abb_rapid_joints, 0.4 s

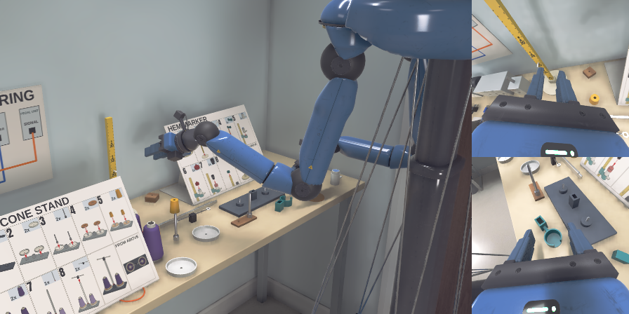R joints -13 -17 111 50 -68 111, 373 15 72, 24 78 -58, 96 -29 0, 67. L joints 28 6 113 14 -57 133, 604 440 244, 87 23 -44, -3 -87 -50, 27. Torso joints 693. Base. Camera -635 1386 822, 64 -68 -36, -73 -68 1
T_ROB_R: MoveAbsJ [-13.2,-17.3,110.5,49.9,-67.9,111.0], vmax, fine, tool0;
T_ROB_R: g_MoveTo 66.5;
T_ROB_L: MoveAbsJ [27.7,6.4,112.6,13.9,-56.5,132.5], vmax, fine, tool0;
T_ROB_L: g_MoveTo 27.1;
Set_torso [693.2];
Set_base [0.0,0.0,0.0];

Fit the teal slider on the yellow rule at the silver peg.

T_ROB_R: MoveAbsJ [-15.7,-15.3,101.4,52.0,-61.6,106.9], vmax, fine, tool0;
T_ROB_R: g_MoveTo 59.4;
